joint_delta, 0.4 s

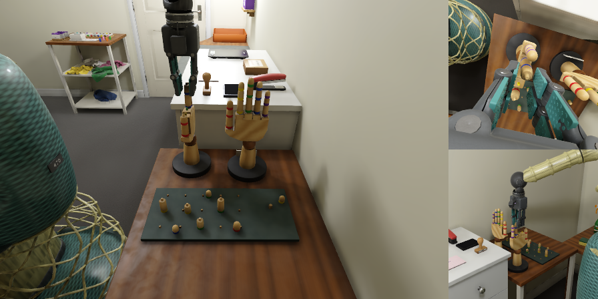R joints 159 7 45 104 -21 -67 142, 580 80 277, 0 0 -100, 100 -4 0, 24. Torso joints 421. Base. Camera 674 -525 506, 2 81 -58, 100 -1 2

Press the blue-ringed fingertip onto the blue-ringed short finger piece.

R503501500498501495499501 B500500500
